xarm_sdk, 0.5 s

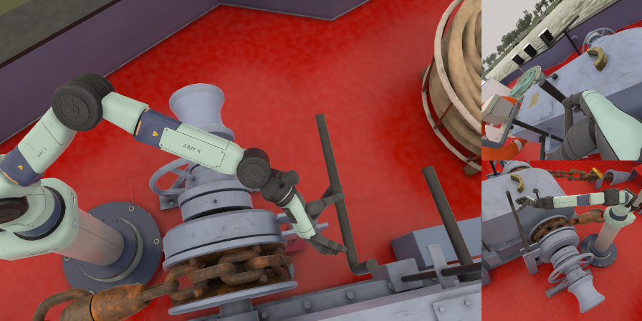R 817 -248 1032, 93 -14 -33, -22 -94 -24, 96, tips 15 -13 123, 21 106 124, 4 106 125, -13 107 122, -28 101 104. Camera 562 -376 1865, 7 36 -93, 98 -20 0
arm.set_servo_cartesian([817.3, -248.2, 1032.4, -143.9, -65.9, -47.0])
arm.set_gripper_position(850)
arm.move_thumb(15.0, -12.6, 122.8)
arm.move_index(21.1, 106.1, 124.0)
arm.move_middle(4.1, 106.4, 125.3)
arm.move_ring(-12.9, 106.5, 121.7)
arm.move_little(-27.7, 101.5, 103.8)

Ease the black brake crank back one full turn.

arm.set_servo_cartesian([838.4, -191.5, 980.1, -143.1, -61.2, -51.3])
arm.move_thumb(14.8, -12.6, 123.1)
arm.move_index(21.0, 105.3, 124.5)
arm.move_middle(4.2, 106.4, 125.4)
arm.move_ring(-12.8, 106.5, 121.8)
arm.move_little(-27.9, 103.3, 102.6)
